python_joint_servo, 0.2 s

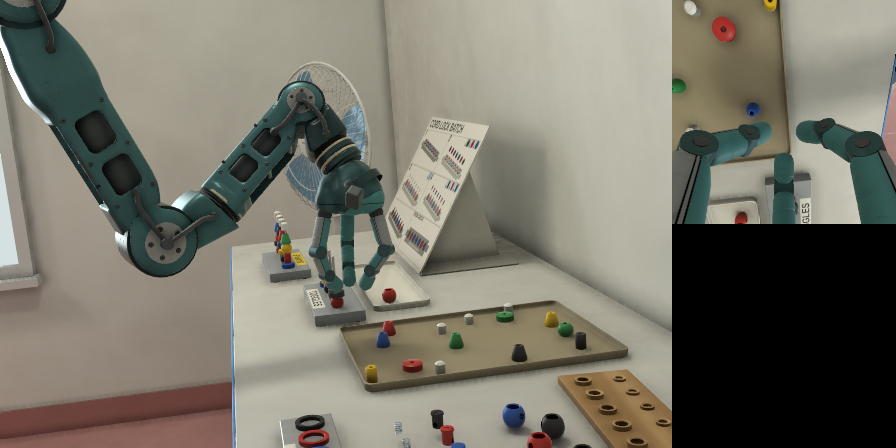R joints -13 15 115 -34 -106 -145, 452 19 886, -8 -4 -100, -75 66 4, 26, tips 0 -21 152, 19 11 153, -18 11 153. Torso joints 661. Base. Camera 182 -1030 1163, 23 96 -18, 96 -25 -9
arm.servo_j([-0.219, 0.268, 2.007, -0.589, -1.847, -2.525])
arm.gripper.move(0.026)
arm.move_thumb(0.000, -0.021, 0.152)
arm.move_index(0.019, 0.011, 0.153)
arm.move_middle(-0.018, 0.011, 0.153)
torso.move(0.661)
base.move(0.000, 0.000, 0.000)

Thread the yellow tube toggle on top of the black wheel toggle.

arm.servo_j([-0.101, 0.239, 1.974, -0.620, -1.813, -2.493])
arm.move_index(0.018, 0.011, 0.153)
